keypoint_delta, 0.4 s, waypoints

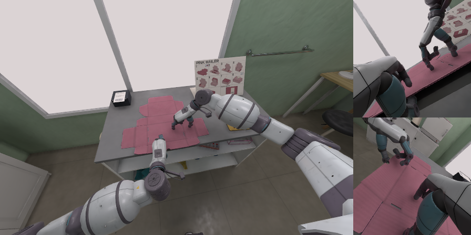R 34 614 458, 0 100 2, -99 0 -15, 57, tips 16 6 152, 19 111 154, 8 54 92. L -85 616 322, -8 83 56, 16 56 -81, 12, tips 24 -35 134, 26 -80 135, 8 -54 93. Base. Head -8 49. Camera 636, 0 75 66, 100 0 0

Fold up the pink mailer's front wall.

R502517498496500496505500497t505500501i502498501m500500500 L472464547548512466545527463t501498499i500500500m500500500 B500500500
